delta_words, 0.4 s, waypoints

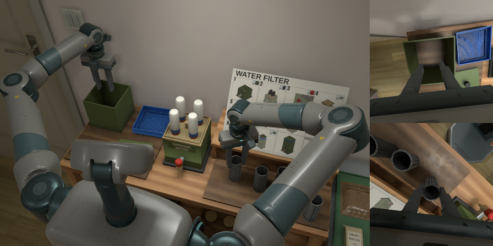R 146 1071 814, 0 100 0, -98 0 -20, 45. L -378 977 1160, 0 100 0, 96 0 -29, 46. Base. Camera 1175, -3 72 69, 100 4 0

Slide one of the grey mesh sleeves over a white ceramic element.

R left 14 up 141 away 12 ccw 3 close 3 L right 0 B500500500
